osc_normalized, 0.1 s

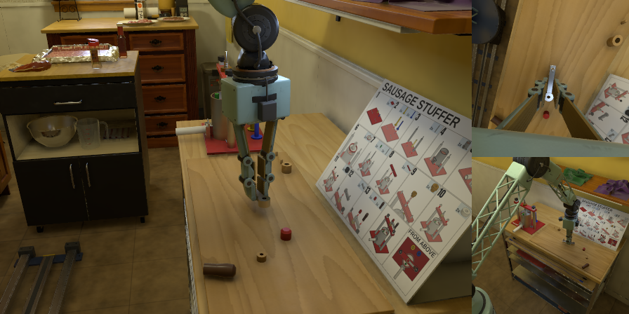R 832 -131 931, 2 -3 -100, 97 25 1, 15. Base. Camera 656 -946 1378, 14 90 -41, 99 -16 -1

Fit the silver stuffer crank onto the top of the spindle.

[-0.004, 0.093, 0.115, 0.004, 0.004, 0.158, 1.00, 0.000, 0.000, 0.000]
